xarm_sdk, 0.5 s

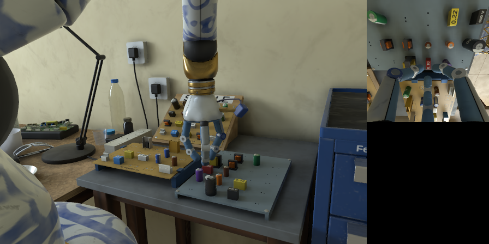R 532 19 39, 0 -1 -100, -87 50 0, 22, tips 0 -19 146, 16 9 146, -17 9 146. Base. Camera -13 -245 277, 84 49 -24, 49 -87 -5
arm.set_servo_cartesian([531.5, 18.9, 39.2, -179.8, -0.3, -119.7])
arm.set_gripper_position(130)
arm.move_thumb(0.0, -18.7, 146.1)
arm.move_index(16.3, 9.2, 146.2)
arm.move_middle(-16.7, 9.4, 146.2)
base.move(0.0, 0.0, 0.0)

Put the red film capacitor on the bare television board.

arm.set_servo_cartesian([529.9, 19.2, 23.2, -180.2, -0.5, -119.2])
arm.set_gripper_position(129)
arm.move_thumb(0.0, -18.8, 146.1)
arm.move_index(15.6, 9.1, 146.3)
arm.move_middle(-16.8, 9.4, 146.2)
base.move(0.1, 0.0, 0.0)
